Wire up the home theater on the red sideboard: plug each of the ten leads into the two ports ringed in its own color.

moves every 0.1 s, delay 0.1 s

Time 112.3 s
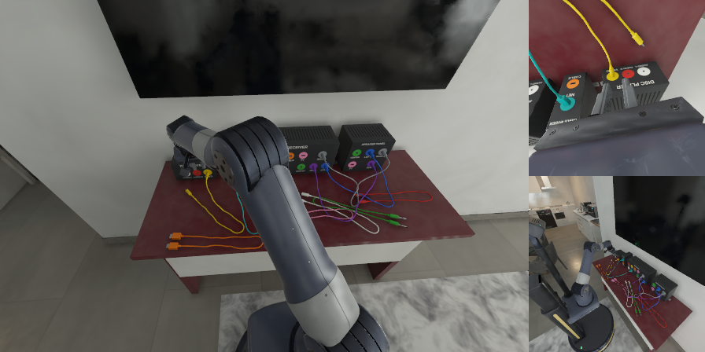C546 R436639392487592536406500466022e495556312 E494546

R474531485500472500500
R474532487500472500500
R479530494500479500500
R483527501500486500500
R489520504500492500500
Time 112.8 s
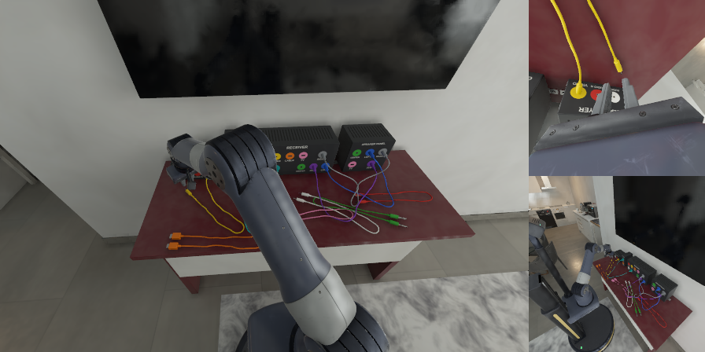C546 R424655388474593527429500430022e489564316 E494546

R495512504
R498505503
R500502502
R501501500
hold
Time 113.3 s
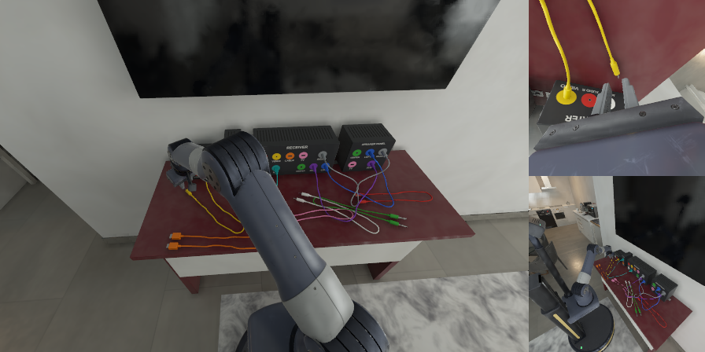C546 R422659389473593526431500428022e487567318 E494546

hold
R502505497500501500500
R503510495
R502515495500501500500
R502518497
R501518498
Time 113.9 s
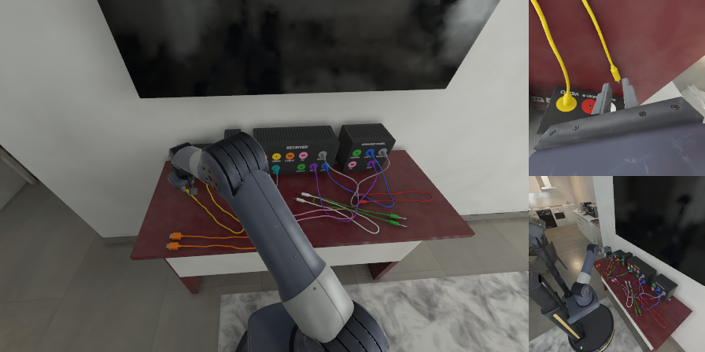C546 R422664388474593526430500429022e486569318 E494546

R501514499
R501509499
R501506499
R501504499
hold
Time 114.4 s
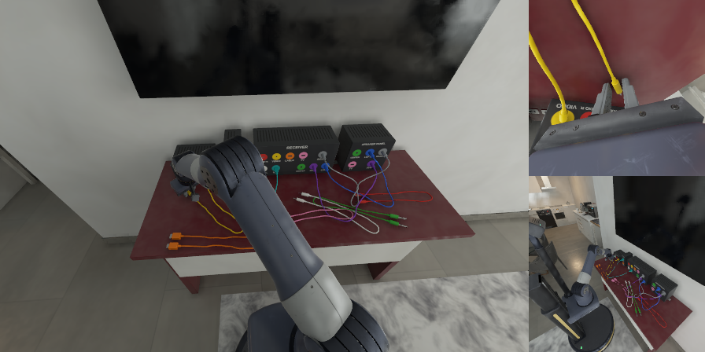C546 R422669388473593526430500429022e486571319 E494546

hold
R501502500500500500478
hold
hold
hold
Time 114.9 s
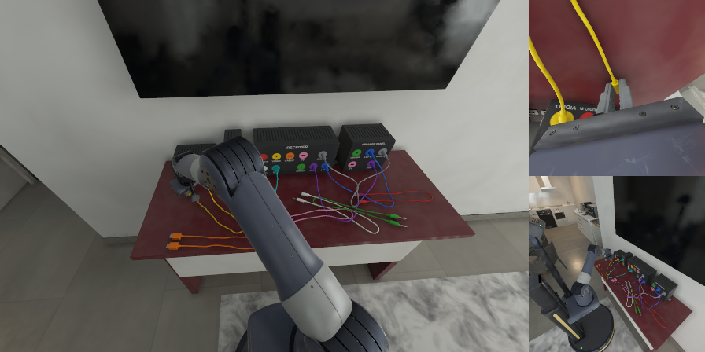C546 R422669388473593526430500429011e485571320 E494546

R501502500
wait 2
R501491499
R502479498500501500500
R503465494500502500500
R508459489500503500500
R525466482500506500500
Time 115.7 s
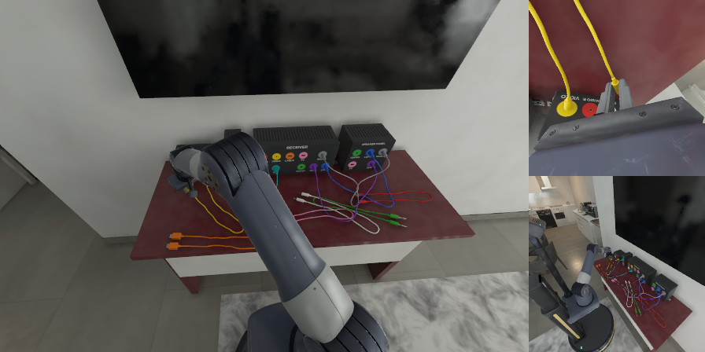C546 R423659386474593527428500430011e489563315 E494546

R544478479500509500500
R556487484500511500500
R561492493499512500500
R563494499499513500500
R562494501500514500500
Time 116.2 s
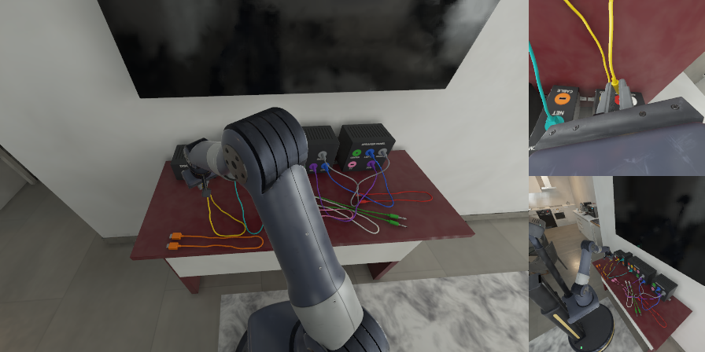C546 R449649379479593531416499445011e505547305 E494546

R561494502500515499500
R561494504500514499500
R562494506500514499500
R562494507500514500500
R562494510500514500500
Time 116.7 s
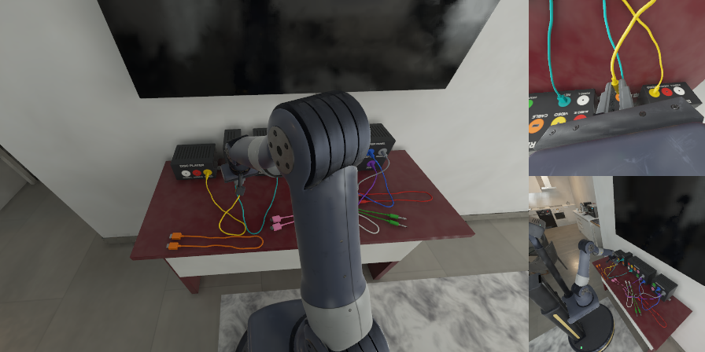C546 R483645382488593536405500469011e519540300 E494546

R559494515500513500500
R555495525500512499500
R546496535500510499500
R529500538500507499500
R513504535501504500500
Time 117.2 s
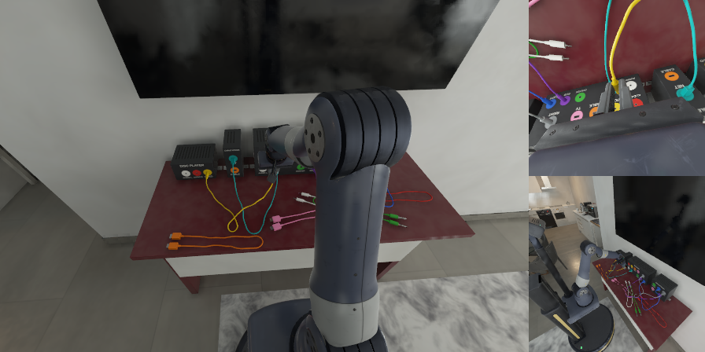C546 R511642395496593537400499491011e527542307 E494546

R503504524
R500502513
R499500506
R499500503
hold
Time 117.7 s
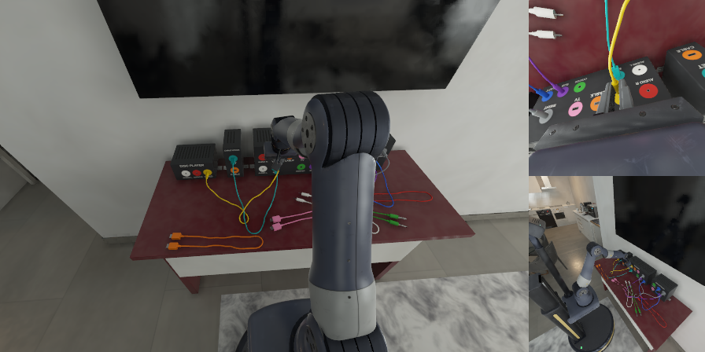C546 R512643404497593538400499493011e527546312 E494546

R500501500
R501500500
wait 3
R501501500
R501501501500500499500
R501501503
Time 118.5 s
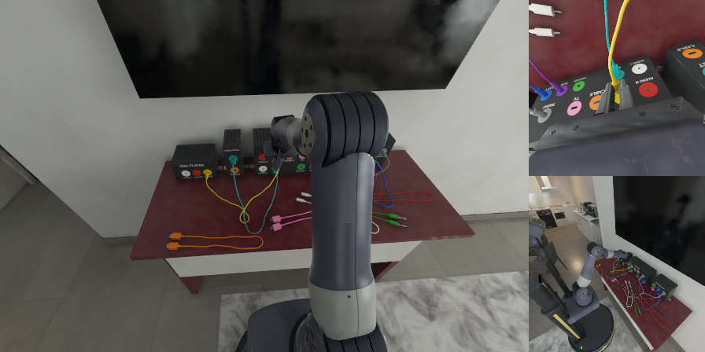C546 R512643405497593538400500493011e527546313 E494546

R500501504
R500501505
R500500505
R500500505
R500500506
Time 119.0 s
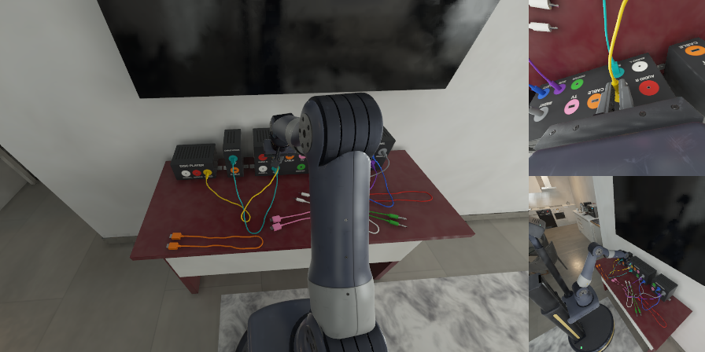C546 R512644408498593537400500493011e526548315 E494546

R500500507
R500500508
R500500509
R500500510
R500500512
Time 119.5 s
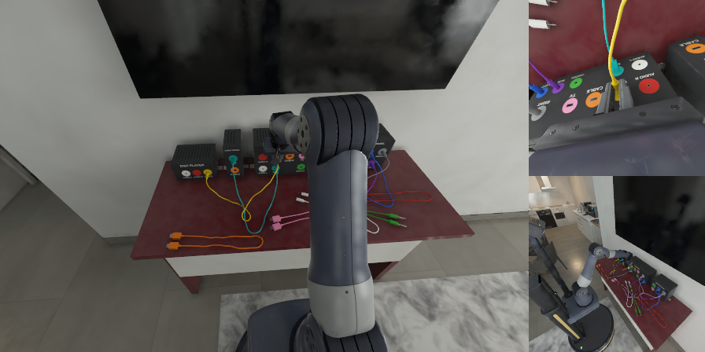C546 R512644410498593536400500493011e526549317 E494546

R500500514
R500500512
hold
hold
R501500505
R501500499
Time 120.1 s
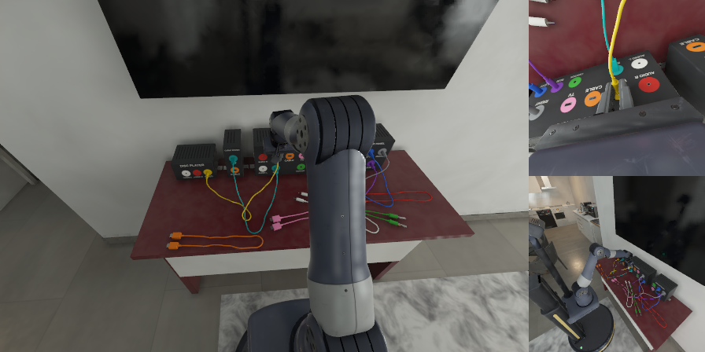C546 R512644411498594535400500493011e526549318 E494546

R501500498
hold
R501499498
hold
R501500499
R501500499500500500500
hold
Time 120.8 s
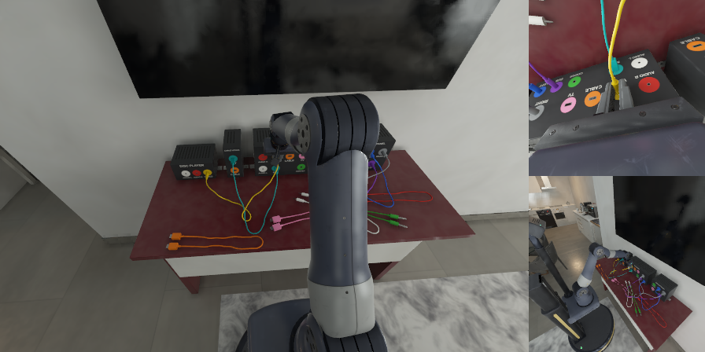C546 R512644410497593537400500493011e526548316 E494546

hold
R501500499
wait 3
R501500499500500500510
R501500499500500500508
hold
R500501499
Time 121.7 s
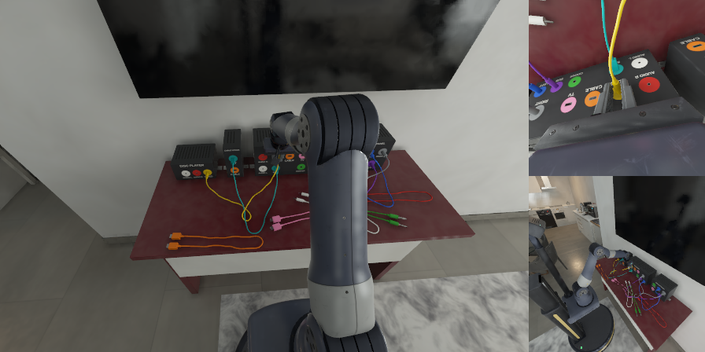C546 R512644410497593537400500492019e526549316 E494546

hold
R501495495
R502486490
R505479482500502500500
R510476475499505500500
R522483470498508500500
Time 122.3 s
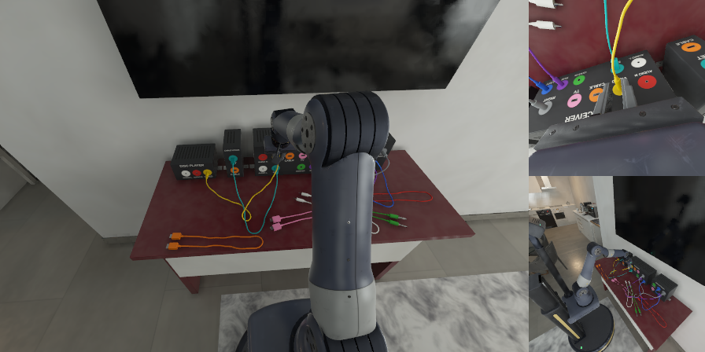C546 R513637404498593537400500495019e528543308 E494546

R537496469497512500500
R545505469495515501500
R548508469495516501500
R548509469495517501500
R547509470495518501500
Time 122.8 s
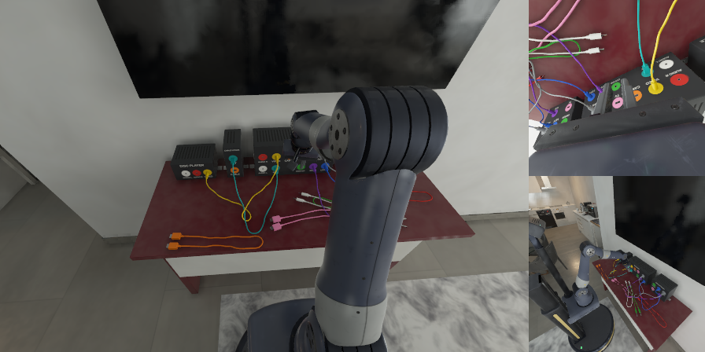C546 R535636388506595530402500520019e535537298 E494546

R546509470494519501500
R546509470494520502500
R546509469495520502500
R546509469495519502500
R545509470495519503500
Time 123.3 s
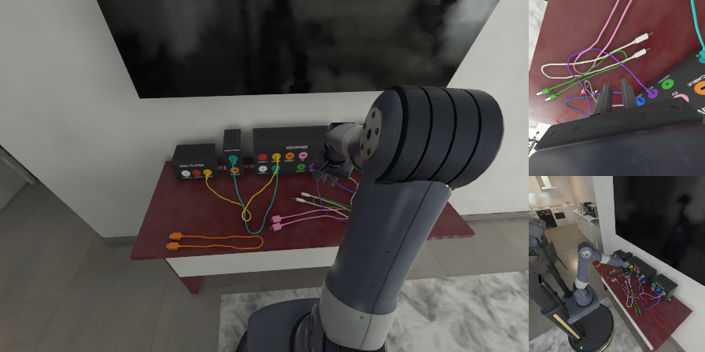C546 R560640371511598517416500554019e542536293 E494546

R544509471496519503500
R545509470496518503500
R546509469496518503500
R546509470497516503500
R545510471497514503500
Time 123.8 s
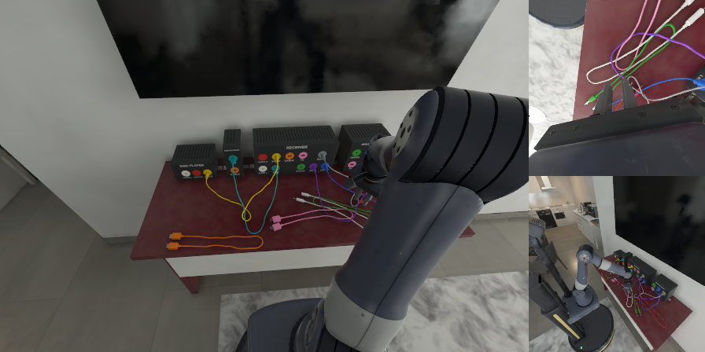C546 R584645355508599507439500579019e551537292 E494546

R538514475498512502500
R527520482499508501500
R514521490499504501500
R506516496
R501509499
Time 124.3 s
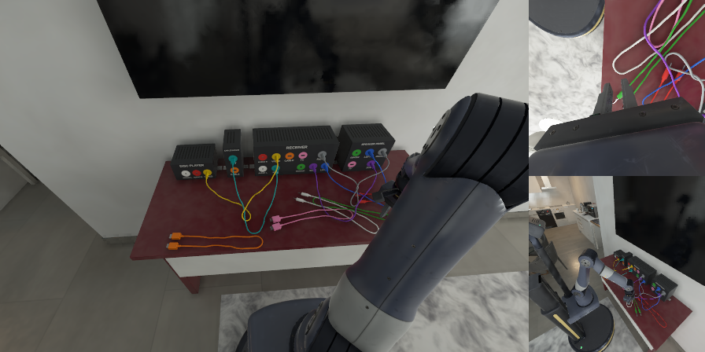C546 R599654345504600503453500588019e560540294 E494546

R500505500500500499500
hold
hold
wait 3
R499501500
hold
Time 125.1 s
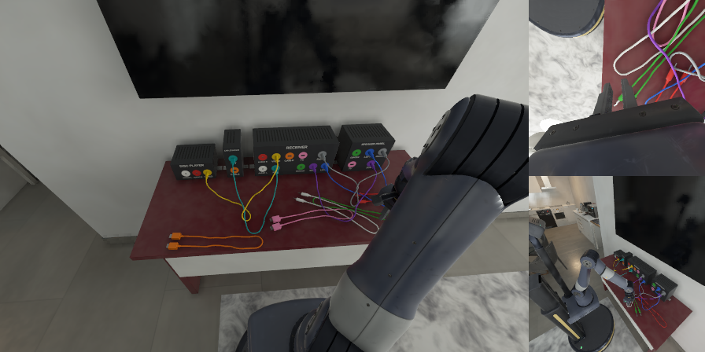C546 R600655345505600503453500588019e560540295 E494546

R499501500
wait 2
R497510498500499500494
R494519497500498500500
R494524497500498500500
R497526498
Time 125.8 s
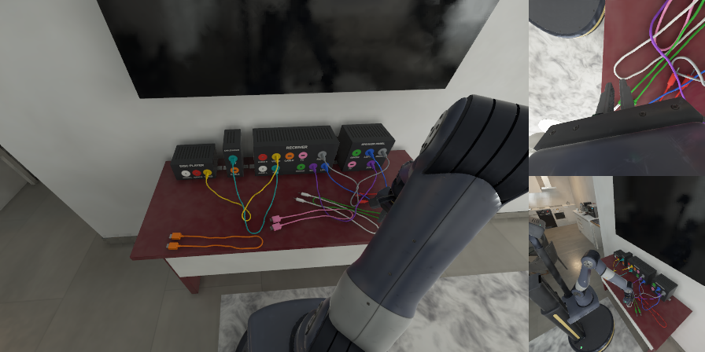C546 R598660345505600503451500587013e561542298 E494546

R499524499
R500519500
R500513500
R500509499
hold
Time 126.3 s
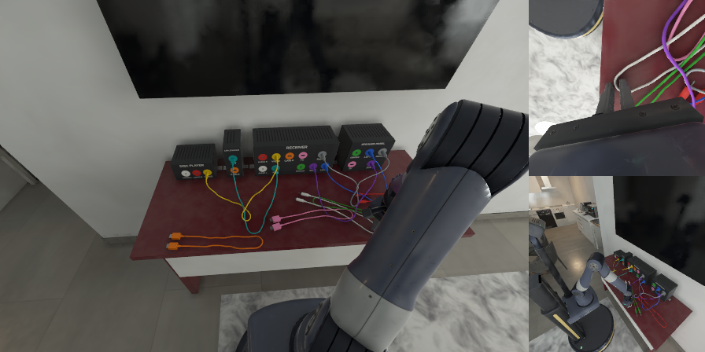C546 R597670345505600503451500587013e565546303 E494546

hold
hold
hold
R500502500500500500487
hold
hold
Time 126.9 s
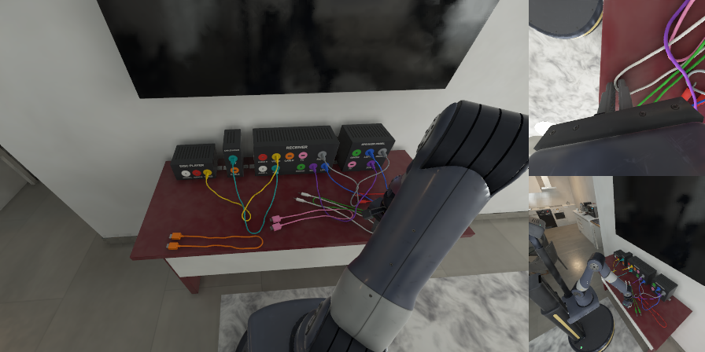C546 R597671345505600503451500587003e565546303 E494546

R500502499
hold
hold
R499491500
R498479500
R496466503
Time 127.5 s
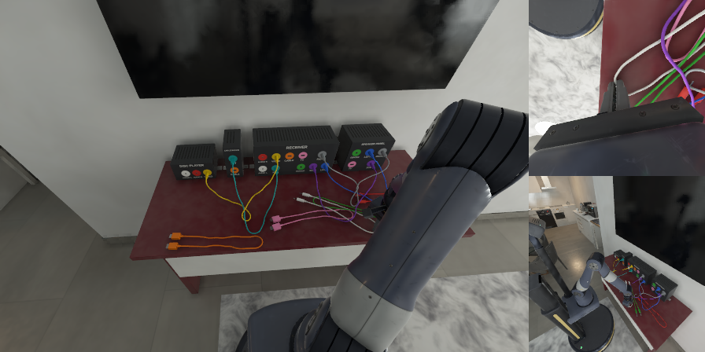C546 R597666345505600503451500587003e563544300 E494546

R492457506501500499500
R485451511503500499500
R479449515504500499500
R476449516504500499500
R477447516504500498500
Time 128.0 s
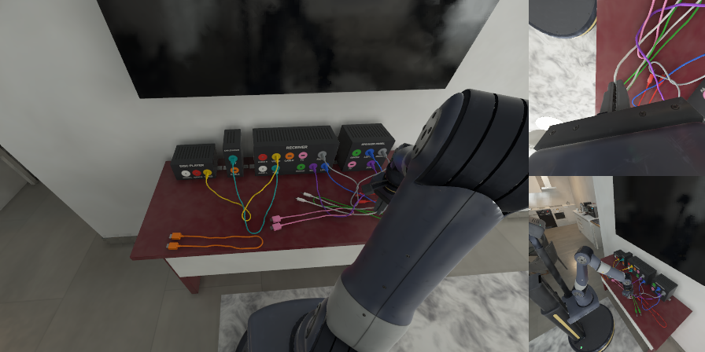C546 R588639351508599508451497587003e549535286 E494546

R483446512505500499500
R490444508505500499500
R495441506505500499500
R499441505505500499500
R500441507505500498500
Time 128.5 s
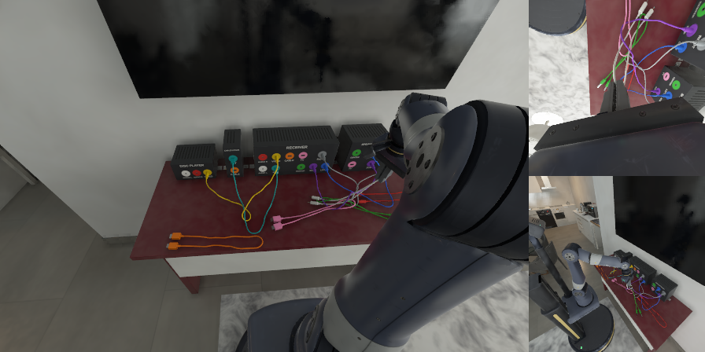C546 R583607356510598517450490586003e540531273 E494546

R500444509505501498500
R500452510504501499500
R500464508503500499500
R500477506502500500500
R500487504
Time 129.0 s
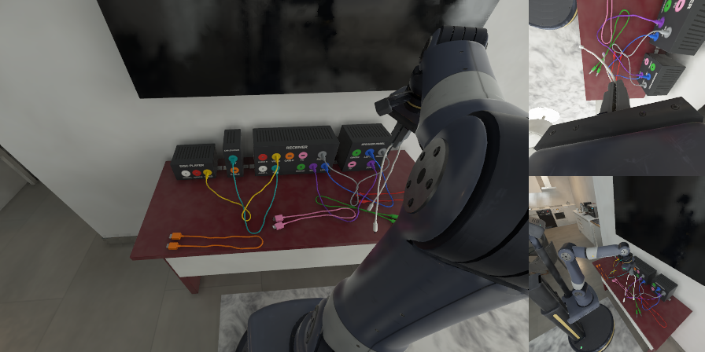C546 R582583360512596524451485586003e539531270 E494546

R501495502501500500500
hold
hold
R500501500
hold
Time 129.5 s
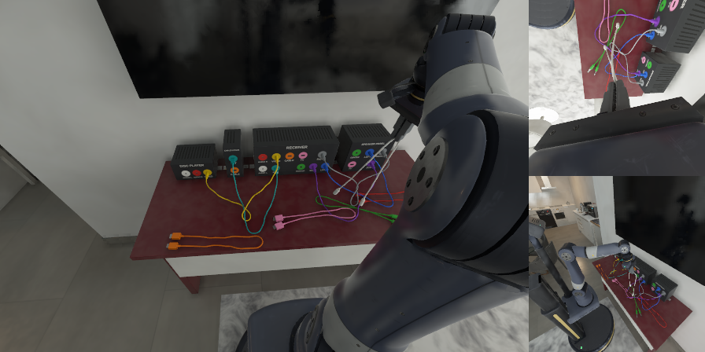C546 R583582361512596525451484586003e539531270 E494546

hold
hold
hold
hold
hold
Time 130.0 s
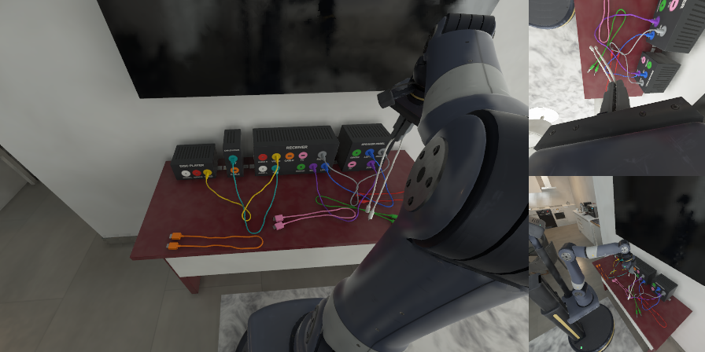C546 R582582361512596525451484586003e539531271 E494546

hold
hold
hold
hold
hold
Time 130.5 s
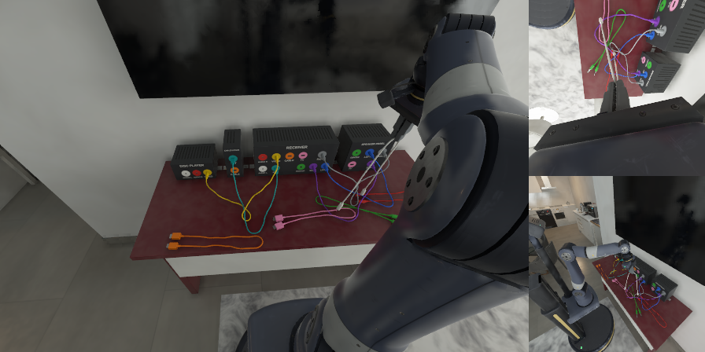C546 R582582361512596525451484586003e539531271 E494546

hold
hold
hold
hold
hold
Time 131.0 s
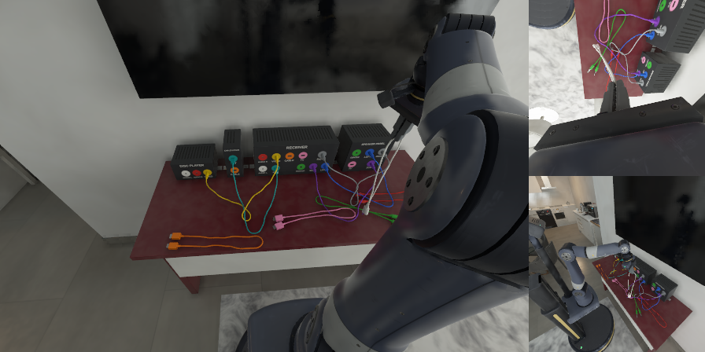C546 R582582361512596525451484586003e539531271 E494546

hold
hold
hold
hold
hold
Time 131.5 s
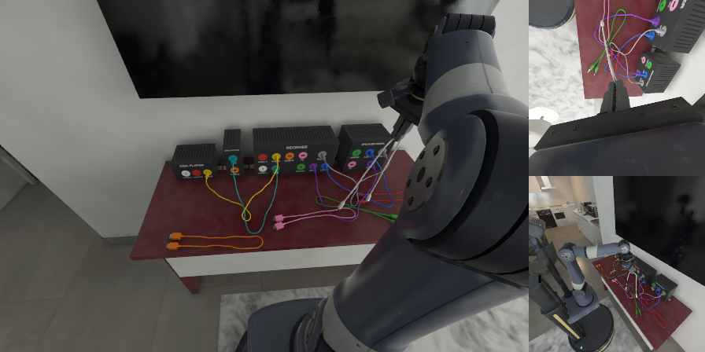C546 R582582361512596525451484586003e539531271 E494546

hold
hold
hold
hold
hold
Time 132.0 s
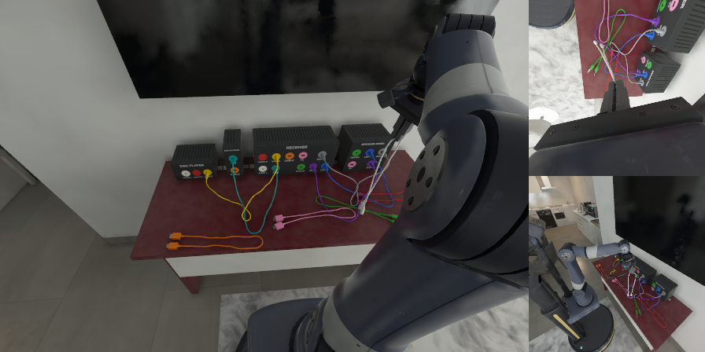C546 R582582361512596525451484586003e539531271 E494546

hold
hold
hold
hold
hold
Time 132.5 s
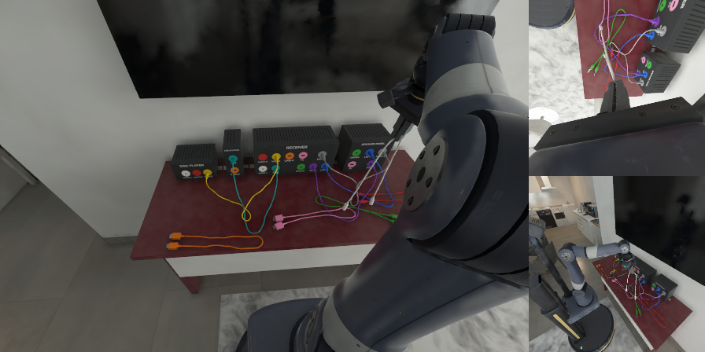C546 R582582361512596525451484586003e539531271 E494546

hold
hold
hold
hold
hold
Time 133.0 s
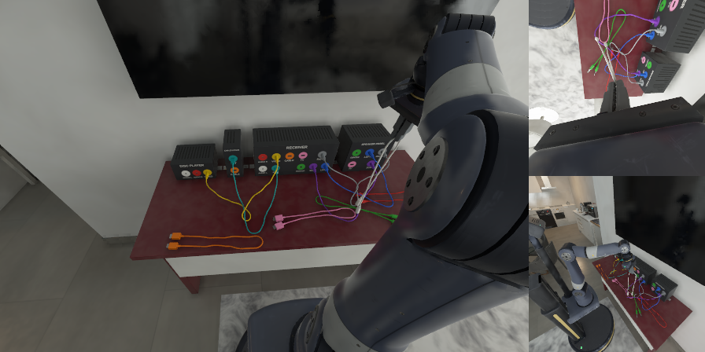C546 R582582361512596525451484586003e539531271 E494546

hold
R498501500
R490501500
R481501500500500501500
R469501501501500502500
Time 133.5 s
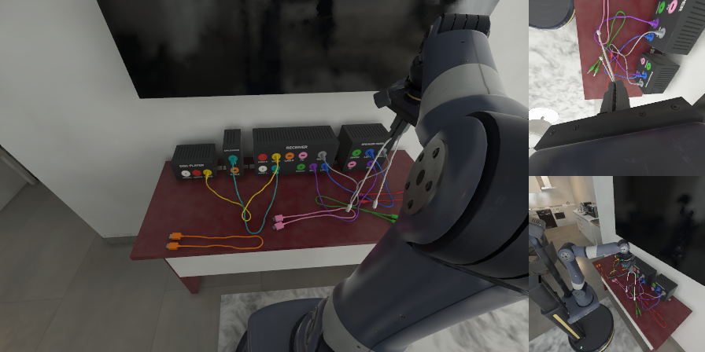C546 R578582361512596525451484586003e538531269 E494546

R460501502501499503500
R451500502501499504500
R446501503501499504500
R444501503501499505500
R443502503501499505500
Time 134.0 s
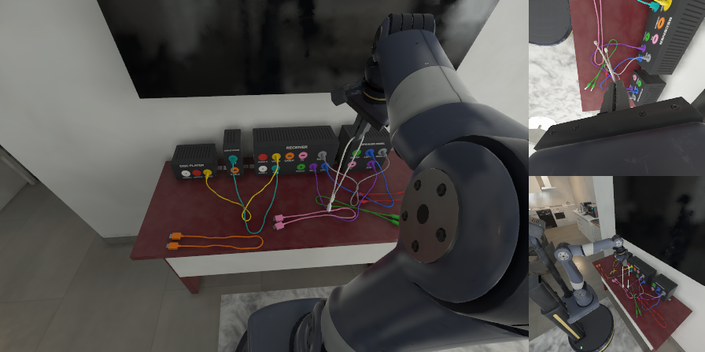C546 R552582362506596527451480585003e535530264 E494546

R444501503501498505500
R443501503501498505500
R444502503500498505500
R443502503499498505500
R443502503499498505500
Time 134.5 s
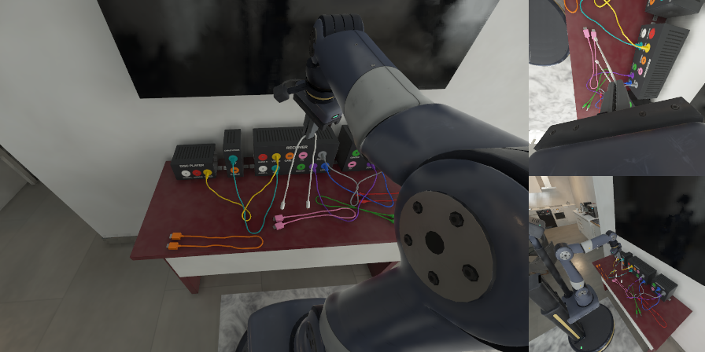C546 R521582364497596527450475583003e535530265 E494546

R444502503500497504500
R444502503499497504500
R444502504499498504500
R444503504499497504500
R444503503499497503500
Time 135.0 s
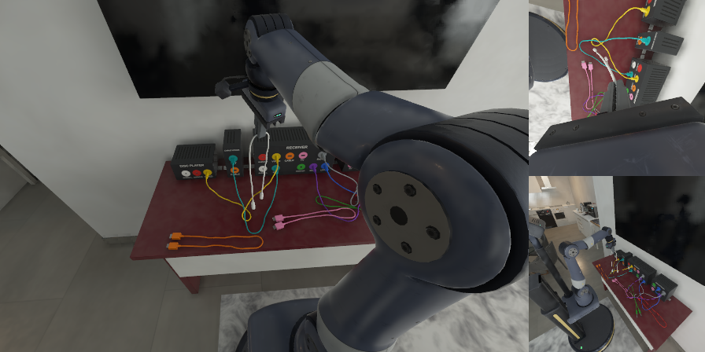C546 R490583365490596525448474581003e530531274 E494546

R444503503499497503500
R445503503499497503500
R445503503499496502500
R445504503499496502500
R445505503499496502500
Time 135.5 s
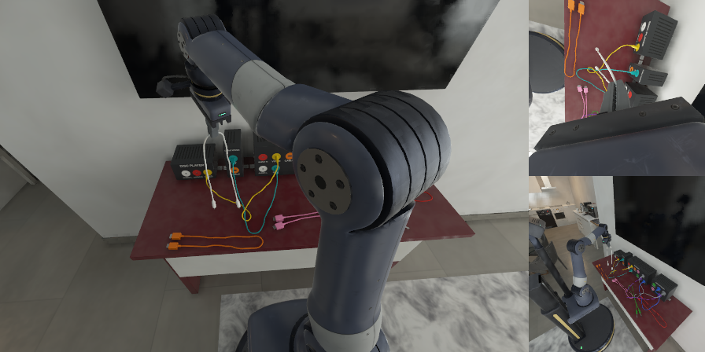C546 R459584367486596522444474578003e518535286 E494546

R447505502499496502500
R447506502499496501500
R448509502499495500500
R450515500499493499500
R457522498499492499500
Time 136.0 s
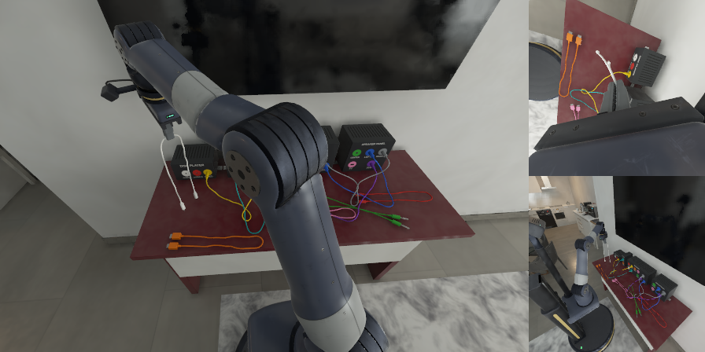C546 R430588368484597518437476573003e499546299 E494546

R483531495499491497500
R511539492499491496500
R531540490500492495500
R540537490500494495500
R542536490499495496500
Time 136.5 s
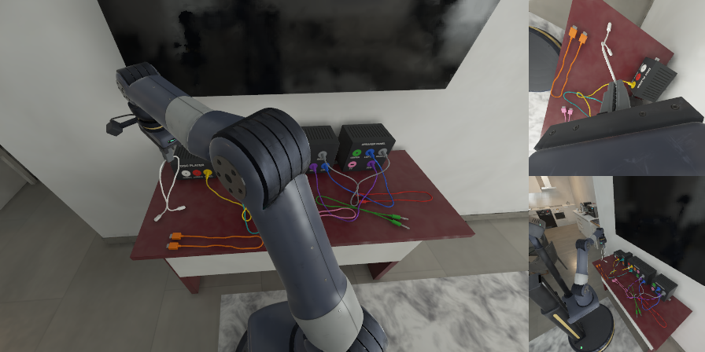C546 R435608364489598515425482563003e501544297 E494546

R543537490498496496500
R541537491498498496500
R541539491498498496500
R541539491498499496500
R540539491498500496500
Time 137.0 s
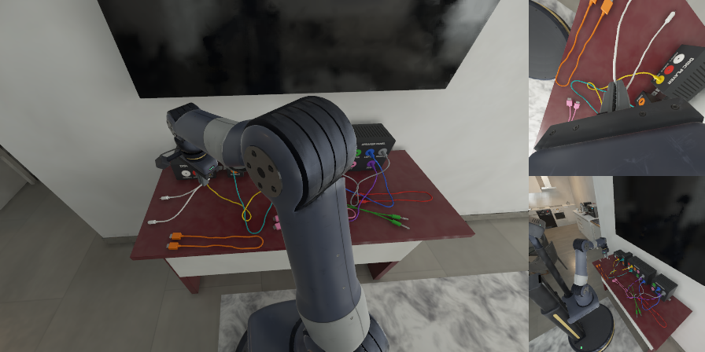C546 R457629360495599511421489560003e510540293 E494546

R540540491498500496500
R540539491498500496500
R540539490498500497500
R538540489497500497500
R534540487497500497500
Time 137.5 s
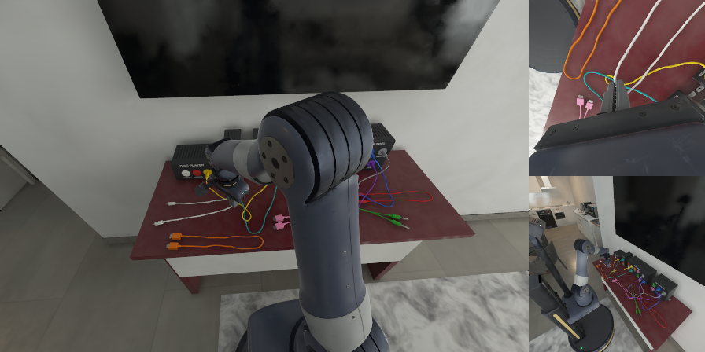C546 R478650355502600507420497560003e513540296 E494546

R529539485498500498500
R519533484
R511528485
R506520488
R503512492
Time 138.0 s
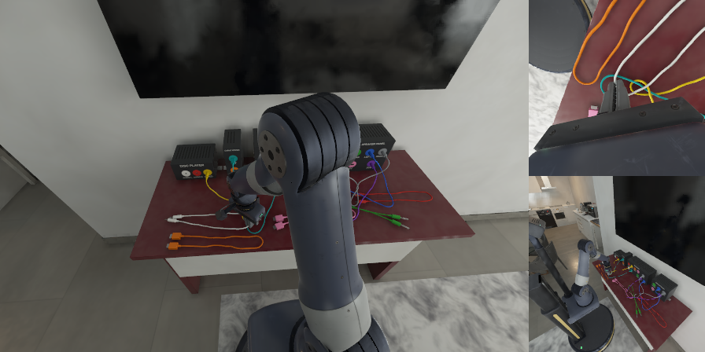C546 R487667347503600505420500560003e512542301 E494546

R501506496
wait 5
R501500500
hold
hold
hold
R501501500500500500519
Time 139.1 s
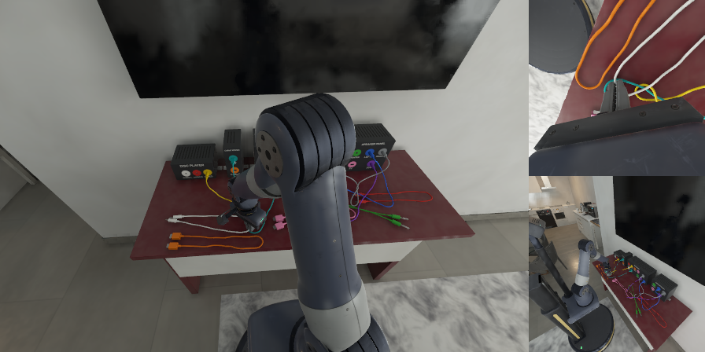C546 R488668346503600505420500560003e512543302 E494546

hold
hold
R501501499
hold
hold
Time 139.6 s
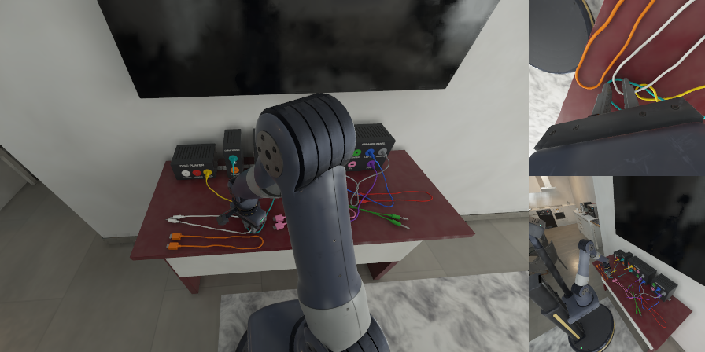C546 R488668346503600505420500560022e512543302 E494546

R500495500
R498486500500498499500
R491480501501493499500
R482479503502485499500
R474483504503479499500
R468489505504475498500
